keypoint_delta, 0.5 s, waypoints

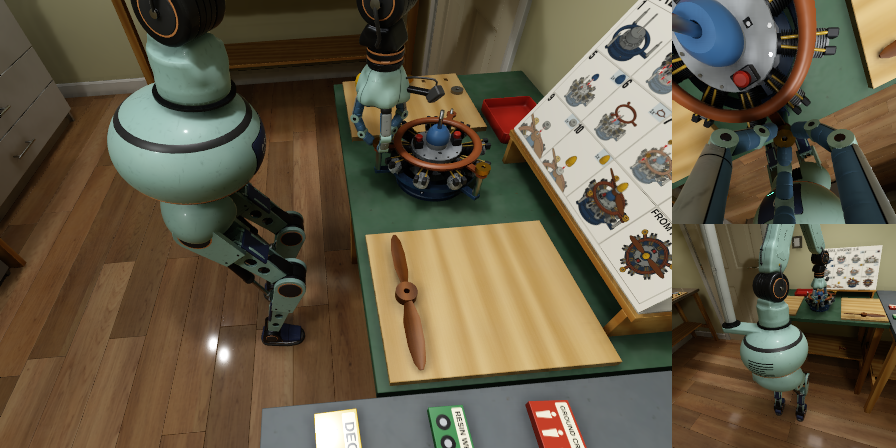R 66 438 606, -1 100 0, -82 0 -57, 18, tips 0 -16 145, 15 8 145, -15 9 145. Base. Camera 1342, -3 74 67, 100 4 0

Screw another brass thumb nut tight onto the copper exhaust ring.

R500498500487499474511499527t500503498i495497497m504497498 B500500500
